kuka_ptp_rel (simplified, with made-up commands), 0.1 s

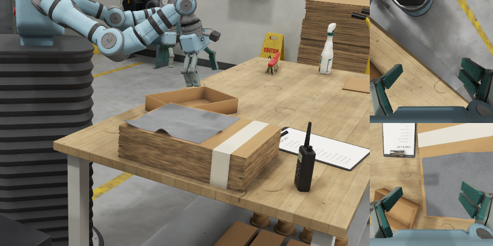R joints 52 45 74 38 -110 -143, 484 -491 227, 33 -3 -94, -72 -65 -23, 120. L joints 63 0 41 0 -104 0, 552 212 106, 0 0 -100, 0 100 0, 120. Torso joints 410. Camera -12 -1875 588, 29 90 -33, 96 -28 6

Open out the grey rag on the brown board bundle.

R: PTP_REL {A1 0.54, A2 -0.91, A3 -0.98, A4 -1.27, A5 -0.51, A6 -0.78}
L: PTP_REL {A1 0.09, A2 0.01, A3 -0.22, A4 0.01, A5 0.12, A6 0.00}
